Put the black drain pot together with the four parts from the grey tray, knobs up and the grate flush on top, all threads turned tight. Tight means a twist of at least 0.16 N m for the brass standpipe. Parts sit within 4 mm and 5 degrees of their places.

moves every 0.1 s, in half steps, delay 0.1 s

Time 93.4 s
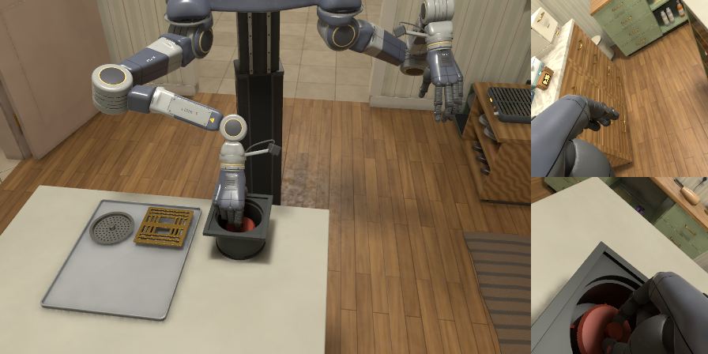C540 R482705452502600500490500400006t516532624i516561625m507545563r490543556l478541551e409632491 L607654507500600500487500599096t515512623i521394624m504394625r487393622l472396602e618658585

R498498501t501499500i500501500
Rt501498500i500502500
R498498501t501497500i500503500
R498496501t500496500i500504500
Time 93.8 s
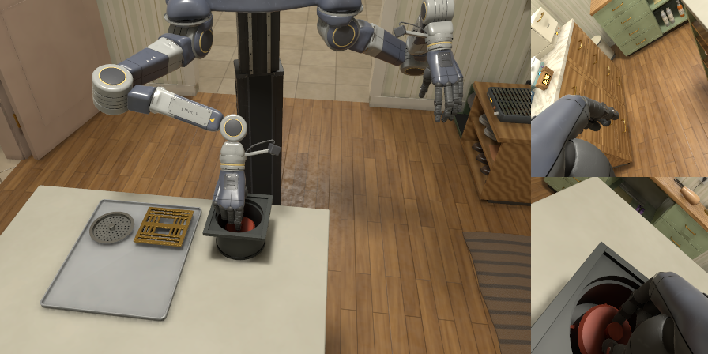C540 R482705452502600500490500400009t516530624i516563625m507545563r490543556l478541551e409632491 L607654507500600500487500599096t515512623i521394624m504394625r487393622l472396602e618658585

R498492501t500495500i500505500m500498503r500498504l500500503
R497482502t499496500m500498507r500499503l500499503
R497466502m499499508r500498507l501498506
R497440502m499500506r500499504l500499503e492464503 Le502498499
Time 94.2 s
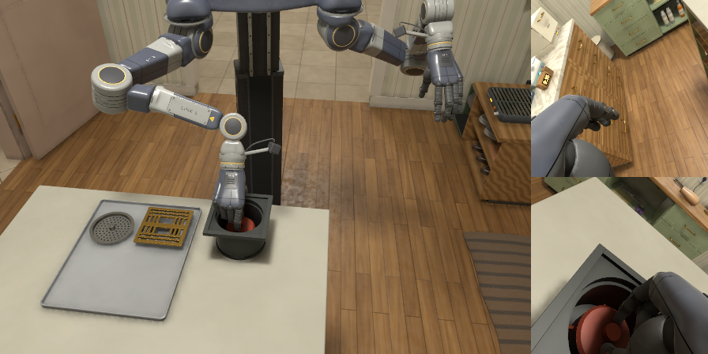C540 R482704452502600500490500400016t516525624i516568625m507543566r490542559l478541553e408631491 L607654507500600500487500599096t515512623i521394624m504394625r487393622l472396602e618658585

R490420503i499501500m500500502r500500504e489450509
R466418506m500500502r500500502l500500502e467448526
R439432509m500500502r500500502e444458546
R413462512t499500500r500500502e425476566
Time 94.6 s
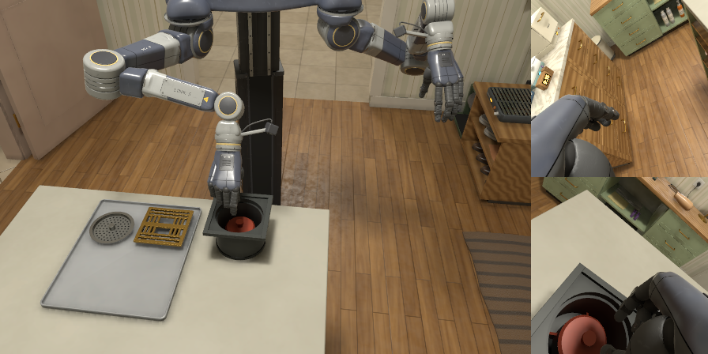C540 R479688452502600500490500400017t516524624i515570625m506543571r490541563l478540556e404621494 L607654507500600500487500599096t515512623i521394624m504394625r487393622l472396602e618658585

R399492513m500500502r500500502l501500502e422488579
R394508514r500499501e428494586
R394514514r500499501e434498592
R395514515e442500595
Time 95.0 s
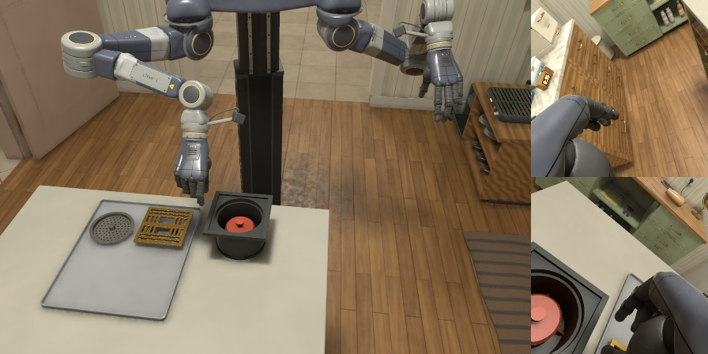C540 R458685455502600500490500400017t515524624i515570625m506543574r490541566l479540559e388617510 L607654507500600500487500599096t515512623i521394624m504394625r487393622l472396602e618658585

R395514515498500501500e452500598
R394514514l500499500e462498598
R396514513e471494593
R396514513501500502500e481492583
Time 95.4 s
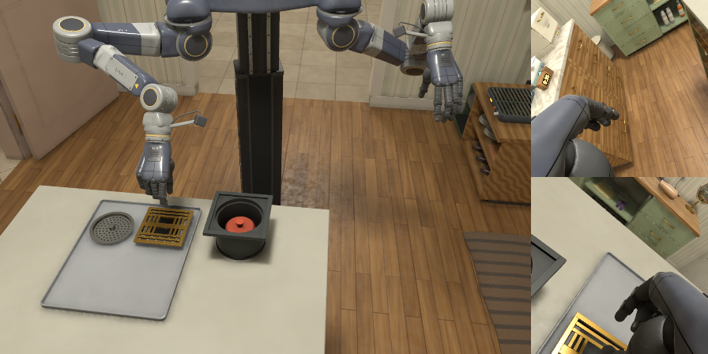C540 R435688458501600499490499400017t515524624i515570625m506543574r490540566l479539560e377617532 L607654507500600500487500599096t515512623i521394624m504394625r487393622l472396602e618658585

R396514513e488490575
R397514514e492488572
R399514513e497492561
R410524512498498501500e499502544
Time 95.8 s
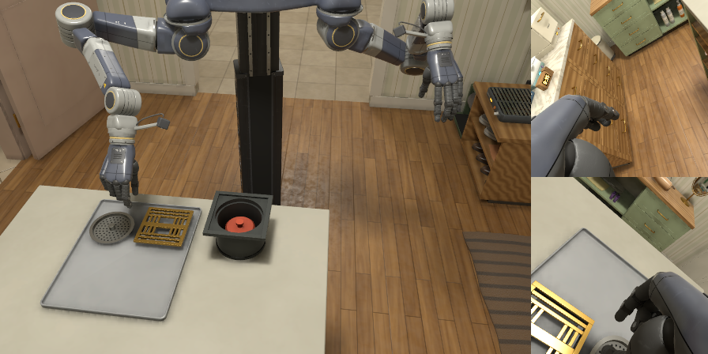C540 R413691460501600500490500400017t515524624i515570625m506543574r490540566l479539559e373615549 L607654507500600500487500599096t515512623i521394624m504394625r487393622l472396602e618658585

R427536511e498512530
R452552507
R472560504
R488552504
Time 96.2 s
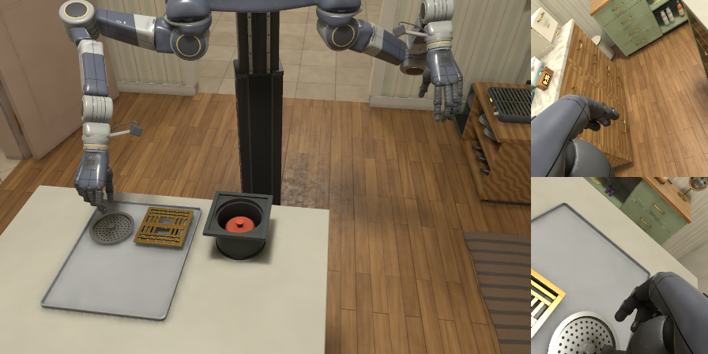C540 R397699462501600499491500400017t515524624i515570625m506543574r490540566l479539559e373618556 L607654507500600500487500599096t515512623i521394624m504394625r487393622l472396602e618658585

R497536502
R500516503
hold
hold
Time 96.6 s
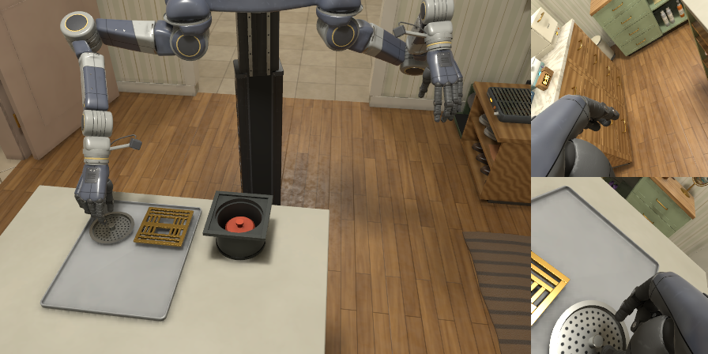C540 R395708462501600500491500400017t515524624i515570625m506543574r490540566l479539559e372625556 L607654507500600500487500599096t515512623i521394624m504394625r487393622l472396602e618658585

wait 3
R501498502
hold
R501500502
R501500502
hold
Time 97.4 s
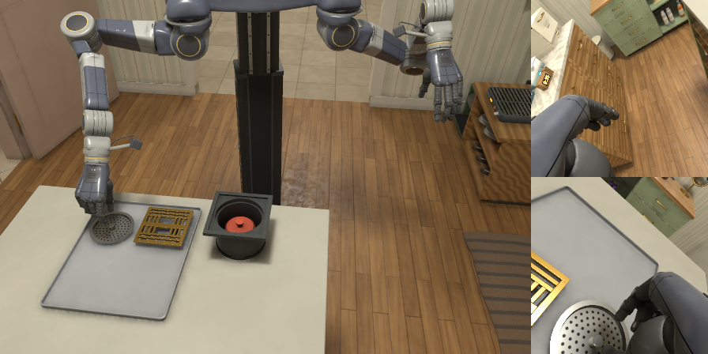C540 R395708462500600499491499400017t515524624i515570625m506543574r490540566l479539559e372625556 L607654507500600500487500599096t515512623i521394624m504394625r487393622l472396602e618658585

hold
R500506503t500501500i500498500
R500514503t501505499i501494499m500501499r500500498l500501499
R500524503t500501500i500498500m500501500r499500500l500501500e499516493
R500532503t500505500i500495499m500500499r500500499l500500499e501524494
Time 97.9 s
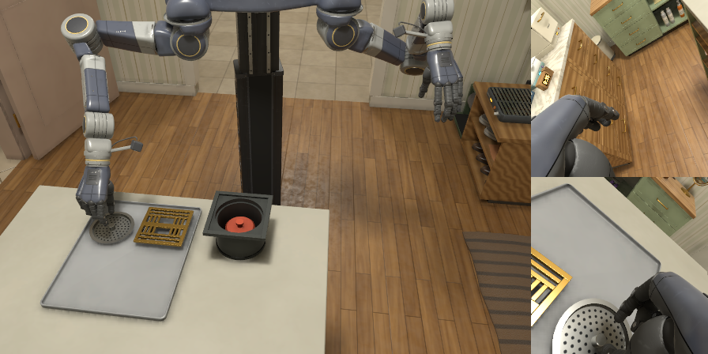C540 R395710462500600500491500400013t515527623i515567625m506543573r490540565l479539559e372626556 L607654507500600500487500599096t515512623i521394624m504394625r487393622l472396602e618658585

R500532503t500499501i500499500m500500501r500500501l500500501e500526500
R500528503t500504499i501494499m500500499r500500499l500500499e500520497
R500520503t500497501i500503501m500500501r500500501l500500501e502520496
R500514503e502516496
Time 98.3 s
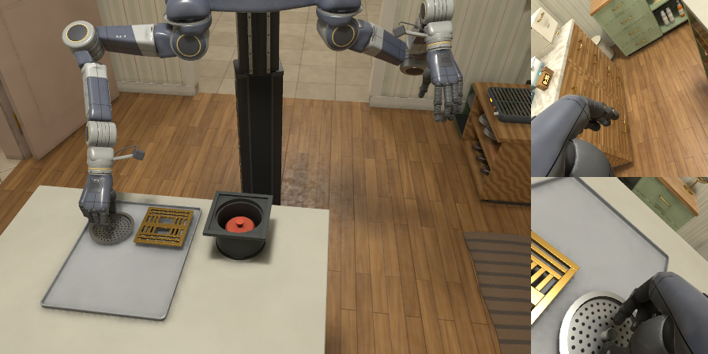C540 R395717462500600500491500400009t515529624i516563625m506543573r490540565l478539559e372631555 L607654507500600500487500599096t515512623i521394624m504394625r487393622l472396602e618658585

R498508501
Rt500499500
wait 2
Rt500506500i500494500
hold
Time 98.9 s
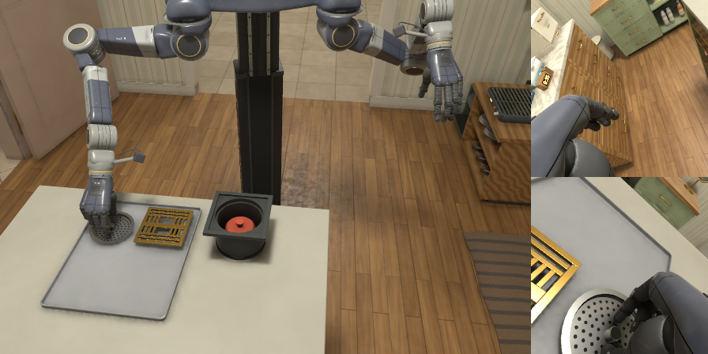C540 R395718462500600499491500400015t515526624i515568626m506543574r490540566l478539560e372633555 L607654507500600500487500599096t515512623i521394624m504394625r487393622l472396602e618658585

Ri500494500
Rt500505500i501494500
Rt500505500i501494500
Rt500501500i500497500
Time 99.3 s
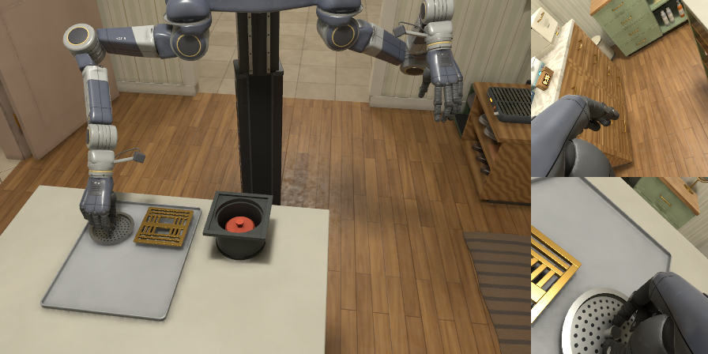C540 R395718462500600499491500400006t515532625i516561626m506543574r490540566l478539560e372633555 L607654507500600500487500599096t515512623i521394624m504394625r487393622l472396602e618658585

Rt500505498i500494498r500500499l501500499
Rt500509497i501490496m500500497r500500497l501500497
Rt501513496i502488496
Ri502489496m500500497r500500497l501500497
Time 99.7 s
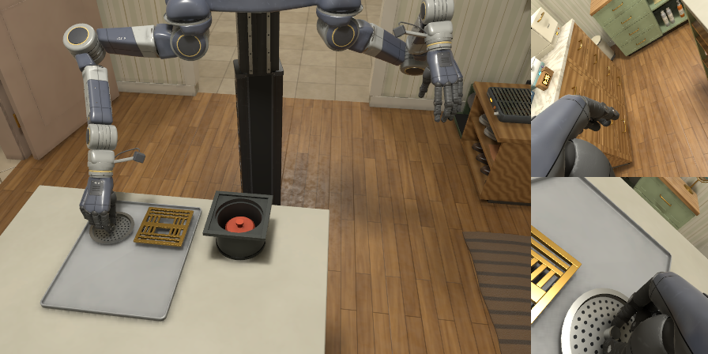C540 R395718462500600500491500400004t515532625i516559626m506543574r490540565l479539559e372633555 L607654507500600500487500599096t515512623i521394624m504394625r487393622l472396602e618658585

R500490503t501513496i502489496m500500497r500500497l501500497
R501474502i502488496m500500497r500500497
R504450502m500500497r500500497l500500498
R510420500m500500497r500500497l500500498
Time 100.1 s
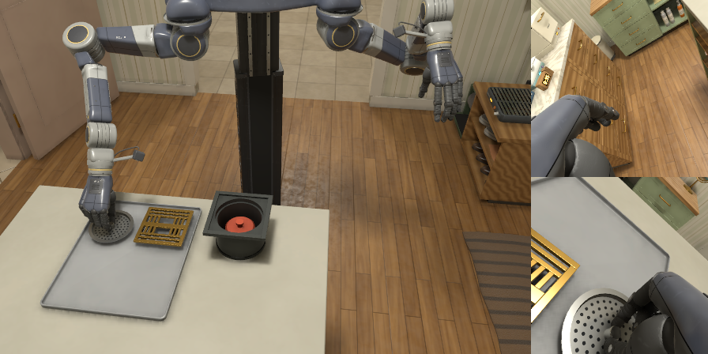C540 R395716462500600500491500400003t515533624i516559626m507544569r490540561l479539555e372631555 L607654507500600500487500599096t515512623i521394624m504394625r487393622l472396602e618658585

R530410499e502436499
R558416496t503512497m500500497r500501498l500501498e503448488
R584436491e503472468
R600458488m500500497r500501498e502494448
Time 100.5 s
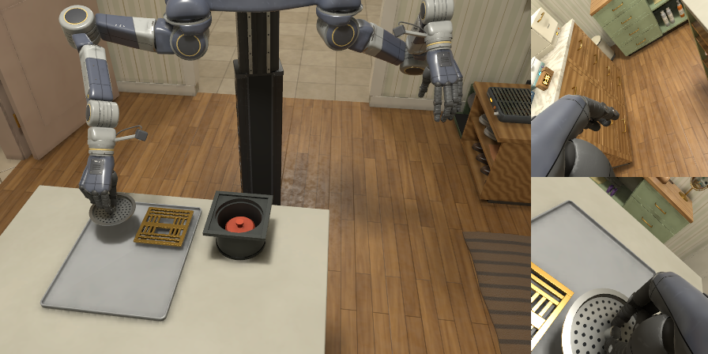C540 R402699462500600499491499400003t514533624i516559626m507544566r491540558l479540553e373619555 L607654507500600500487500599096t515512623i521394624m504394625r487393622l472396602e618658585

R607472488e504506434
R608478489m500501498r499501499l500501499e510510421
R608478489e517506411
R608476489e525506405
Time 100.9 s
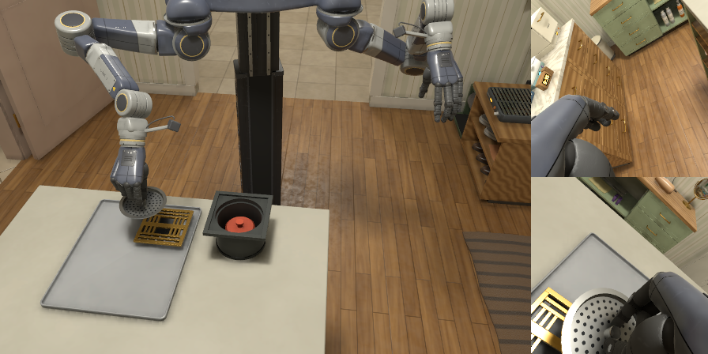C540 R424692459500600499491499400004t515533625i516559626m507544563r490541557l479541552e374619541 L607654507500600500487500599096t515512623i521394624m504394625r487393622l472396602e618658585

R608478489r500502499e534504400
R607478488e547502395
R607476488e560498395
R608478489e568498399
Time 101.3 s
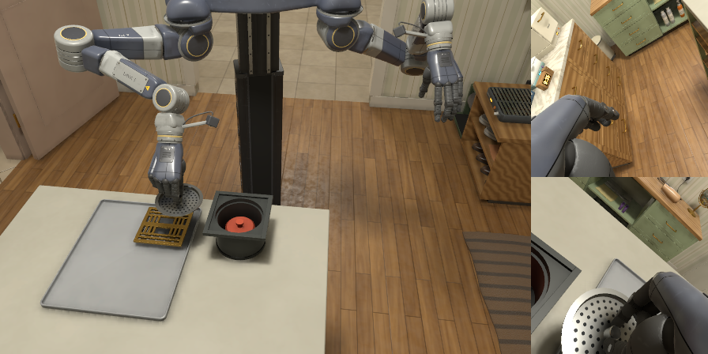C540 R448687456500600499491499400004t515533625i516559626m507545563r490543556l478541551e381620519 L607654507500600500487500599096t515512623i521394624m504394625r487393622l472396602e618658585

R607478490e574500407
R605478489e585496414
R592496492e577504430
R571520493e562514449
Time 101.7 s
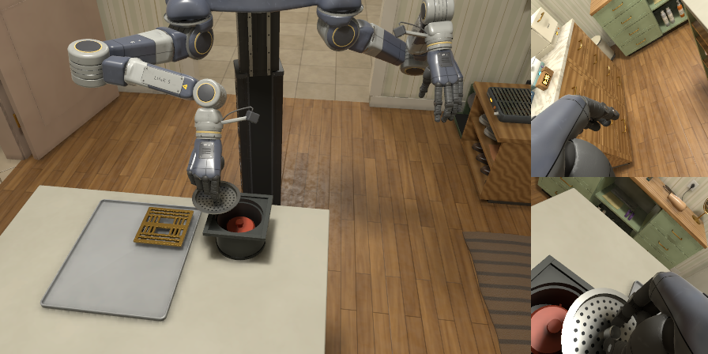C540 R472682453500600499491499400004t515533625i516559626m507545563r490543556l478541551e398619499 L607654507500600500487500599096t515512623i521394624m504394625r487393622l472396602e618658585

R543538497
R516538501
R501528502
hold
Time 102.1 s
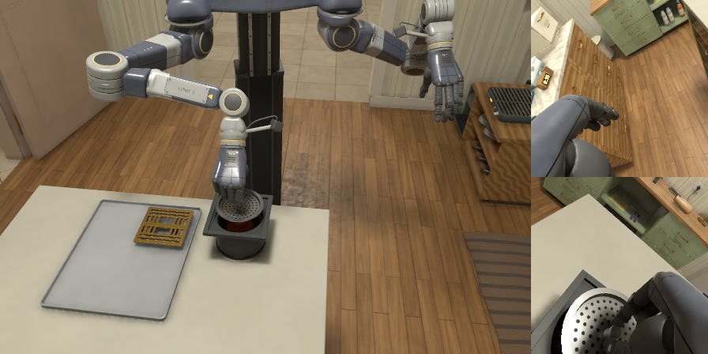C540 R483689452500600499491499400004t515533625i516559626m507545563r490543556l478541551e408624491 L607654507500600500487500599096t515512623i521394624m504394625r487393622l472396602e618658585

hold
hold
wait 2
R496498501
hold
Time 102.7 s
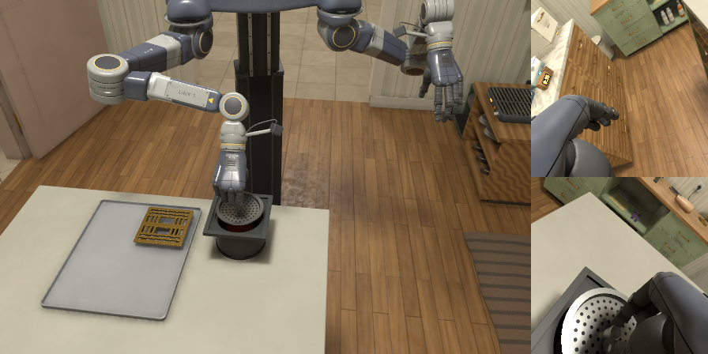C540 R483690452500600499491499400004t515533625i516559626m507545563r490543556l478541551e408625491 L607654507500600500487500599096t515512623i521394624m504394625r487393622l472396602e618658585

R497498502
hold
hold
R497504502500500503500
R497510502
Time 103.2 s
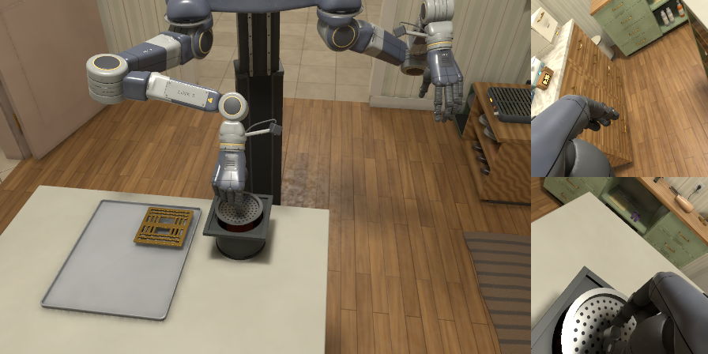C540 R482690452500600499491499400004t515533625i516559626m507545563r490543556l478541551e408625491 L607654507500600500487500599096t515512623i521394624m504394625r487393622l472396602e618658585

R500516503501500504500
R500520503501500507500
R500518503499500506500
R497514502498500504500
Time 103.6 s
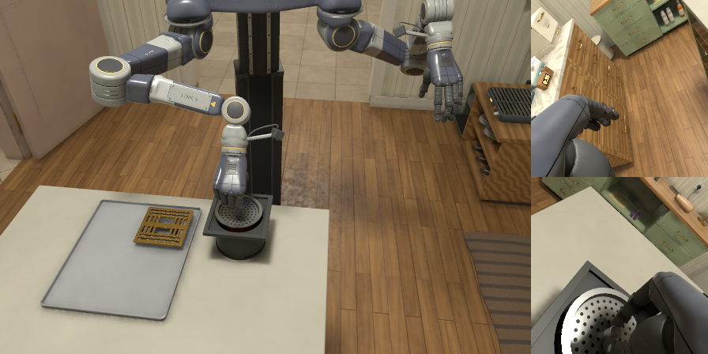C540 R482694452496600499491499400004t515533625i516559626m507545563r490543556l478541551e410626490 L607654507500600500487500599096t515512623i521394624m504394625r487393622l472396602e618658585

R497510502500500503500
R497508502e503500498
R498506501e503498498
Re502498499
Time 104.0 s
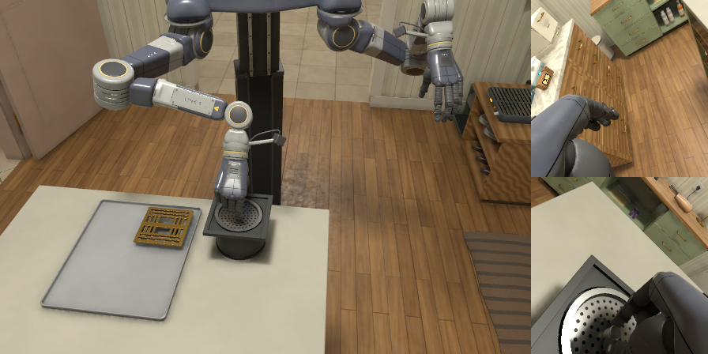C540 R482697452494600499491499400004t515533625i516559626m507545563r490543556l478541551e411627489 L607654507500600500487500599096t515512623i521394624m504394625r487393622l472396602e618658585

R500500503
R501500502
hold
R501500502499500498500
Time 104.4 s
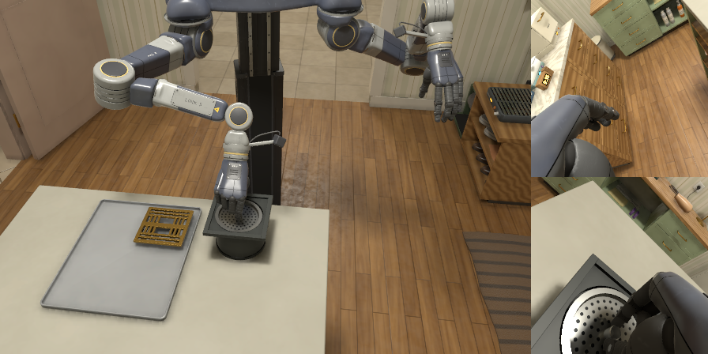C540 R482697452494600499491499400004t515533625i516559626m507545563r490543556l478541551e411627489 L607654507500600500487500599096t515512623i521394624m504394625r487393622l472396602e618658585

R500504503499500496500
R498508504499500493500
R497510502499500493500t503513496i502489496
R496510501499500493500
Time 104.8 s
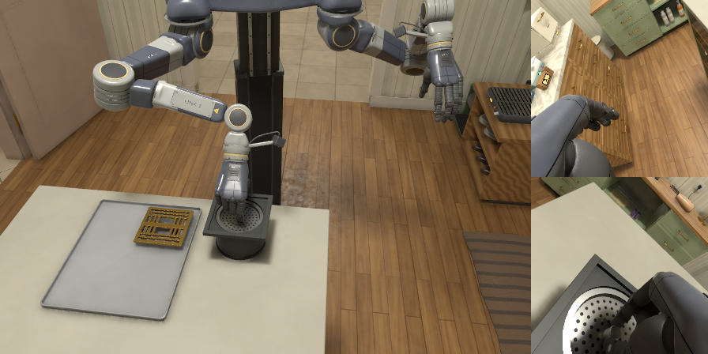C540 R483699452497600499491499400004t515533625i516559626m507545563r490543556l478541551e410629490 L607654507500600500487500599096t515512623i521394624m504394625r487393622l472396602e618658585

R496506501
hold
hold
hold
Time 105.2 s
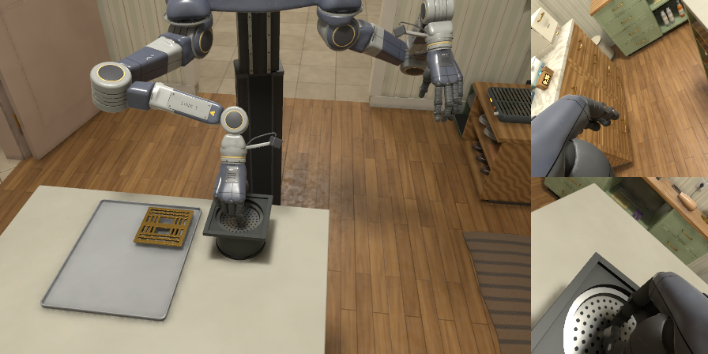C540 R483700452500600499492499400004t516533624i516559626m507545563r490543556l478541551e409630491 L607654507500600500487500599096t515512623i521394624m504394625r487393622l472396602e618658585

Rt501506498i500494498
R498498501t500499500i500499500
Rt500498500i500501500
Rt500498500i500503500
R500496503t500497500i500504500
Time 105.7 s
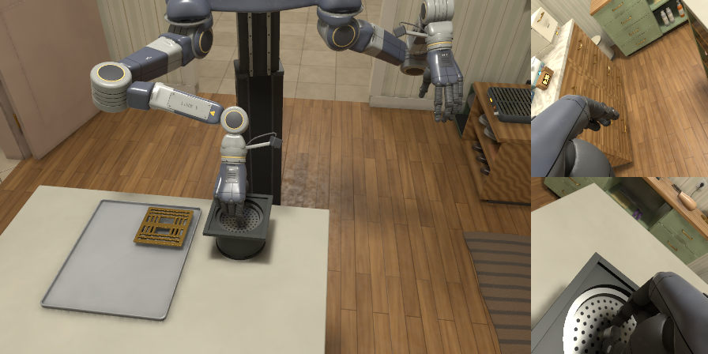C540 R483700452500600499491499400007t516531625i516560626m507545563r490543556l478541551e409630491 L607654507500600500487500599096t515512623i521394624m504394625r487393622l472396602e618658585

R498492504t500493500i499508500m500500502r500499502l500499502
R498486501i499507500m500497504r500497503l501497503
R498478501m500499507r500498506l500498505
R498464501m500500506r500499504e497478500
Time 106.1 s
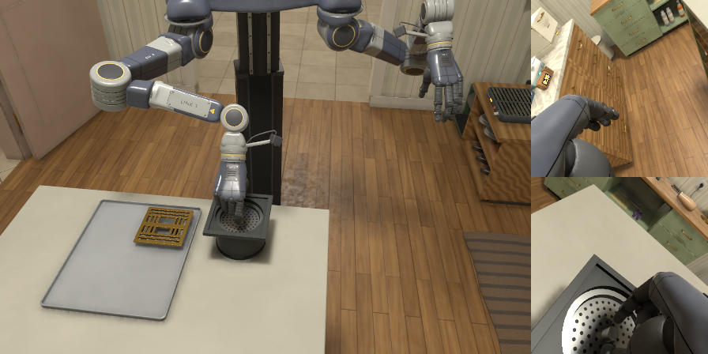C540 R483698452500600499491499400016t515525625i515568626m507543566r490541558l479539553e408629491 L607654507500600500487500599096t515512623i521394624m504394625r487393622l472396602e618658585

R497456502m500500506l500500502e497470502
R498460501m499500505r500500502l501500502e497478502
R498474501m499500502r500500502e498484501
R498486501m500501502r500500502e500492500
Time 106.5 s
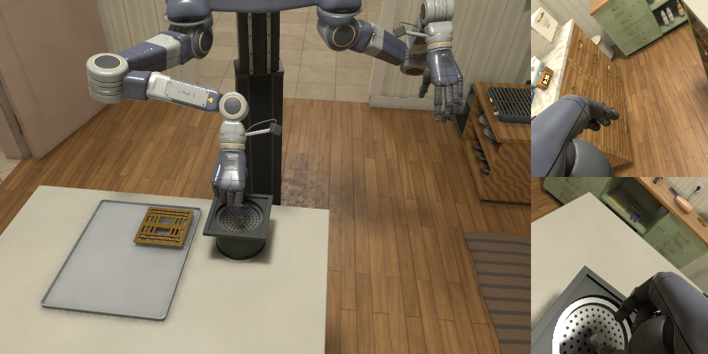C540 R483690452500600499491499400017t515524624i515569626m506543573r490540562l479539557e408624491 L607654507500600500487500599096t515512623i521394624m504394625r487393622l472396602e618658585

Rr500500502l500500502
Rr500500502
Rr500500502
hold
Rt499497501i500505501m499500504
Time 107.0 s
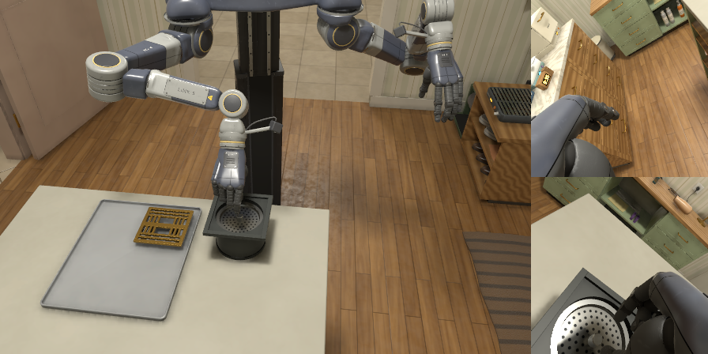C540 R482689452500600499491499400018t515524625i515569626m507544574r490540565l478539559e408623491 L607654507500600500487500599096t515512623i521394624m504394625r487393622l472396602e618658585

Rt499486502i500516502m499504522
Rt500473500i503527500m498526543
Rt500469498i507529498m497551545
Rt501477497i508521497m498556527
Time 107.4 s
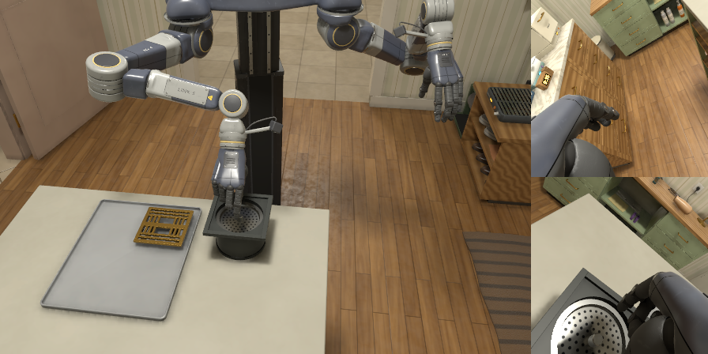C540 R483689452500600499491499400053t515505626i517591627m504556609r490540566l478539559e408623491 L607654507500600500487500599096t515512623i521394624m504394625r487393622l472396602e618658585

Rm503535507
Rt500496499m503518500
hold
R497498502t500503501i500496501m501495500
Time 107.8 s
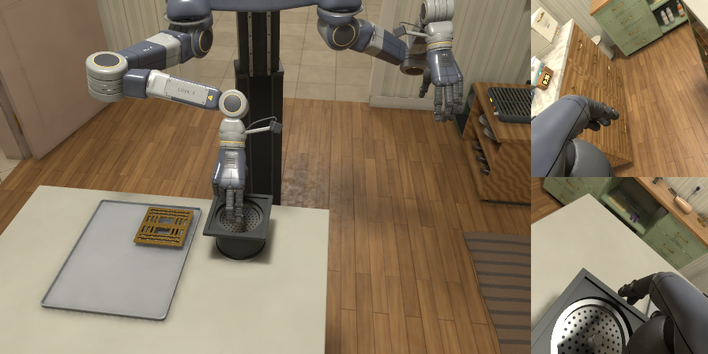C540 R483689452500600499491499400096t515488623i523604625m506604626r490540566l478539559e408623491 L607654507500600500487500599096t515512623i521394624m504394625r487393622l472396602e618658585

R485498504t500511502i500488501m500489500
R468500507t500511501m500489500
R444500513499502498500t500512500m500488500
R421500519497502500500t500509500i501493499m500488500e435492553
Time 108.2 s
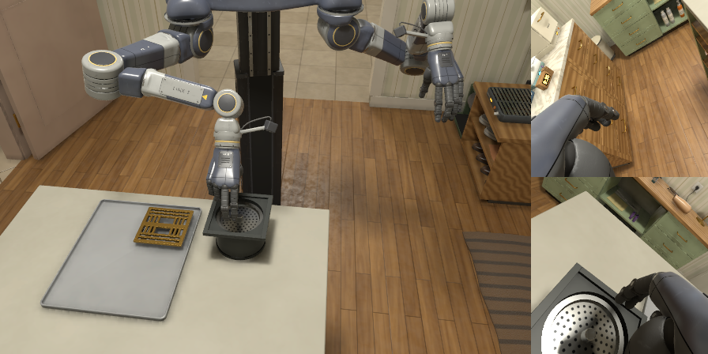C540 R478689453500600499491499400080t515499625i523592626m506594626r490540566l478539559e405623493 L607654507500600500487500599096t515512623i521394624m504394625r487393622l472396602e618658585

R405500521t500511500i500491500m500488500e424488572
R398500521498502501500t500512500i500490500m500488500e427486582
R398500521t500510500i500490500m500488500e433486590
R399502520497502500500t500510500i500490500m500487500e441486597
